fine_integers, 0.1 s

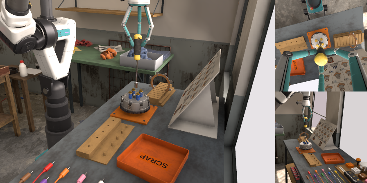R 485 -4 315, 0 3 -100, 64 76 2, 26, tips 0 -20 199, 15 10 197, -17 11 199. Base. Camera 848 -803 482, -37 84 -40, 91 42 4
48497,-423,31489,-10756,-29451,-392,2609,0,-1988,19900,1479,966,19713,-1737,1141,19884,0,0,0

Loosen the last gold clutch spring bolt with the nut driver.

47902,172,31591,-19481,-24654,-405,1106,-100,-94,19304,88,340,19214,924,-992,18589,2,14,1
